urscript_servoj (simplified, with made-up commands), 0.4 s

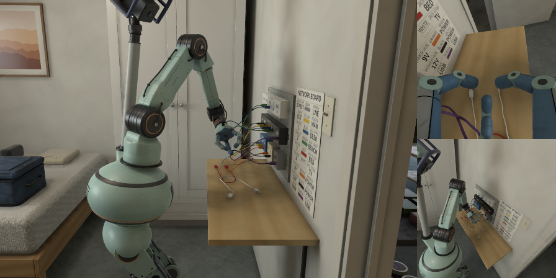R joints -30 27 122 -54 73 -63, 343 -4 986, 2 -84 -54, -68 38 -62, 29, tips 0 -22 133, 19 11 132, -19 11 132. Torso joints 285. Base. Camera -144 -1226 1344, 29 93 -23, 96 -30 1
servoj([-0.5239, 0.4776, 2.1326, -0.9407, 1.2790, -1.0932])
rq_move(204)
set_thumb([0.000, -0.022, 0.133])
set_index([0.019, 0.011, 0.132])
set_middle([-0.019, 0.011, 0.132])
set_torso([0.285])
set_base([0.000, 0.000, 0.0000])

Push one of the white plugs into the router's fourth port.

servoj([-0.3239, 0.4675, 2.1896, -0.8448, 1.0043, -0.7788])
rq_move(203)
set_base([0.000, 0.000, -0.0001])
